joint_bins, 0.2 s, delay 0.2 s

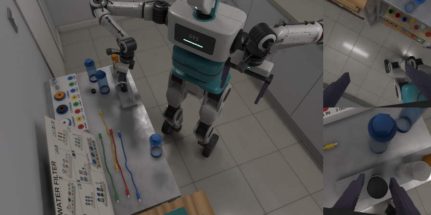R joints 96 64 -101 135 78 -95 136, 347 -299 952, 10 -24 -97, -91 -41 0, 58. L joints -7 130 39 109 137 -99 39, 325 297 1228, 0 0 -100, 0 -100 0, 128. Torso joints 395. Base. Camera 989 378 1962, -49 -32 -81, -55 84 0

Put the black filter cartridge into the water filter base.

128 128 128 128 128 128 128 35 128 128 128 128 128 128 128 255 128 128 128 128
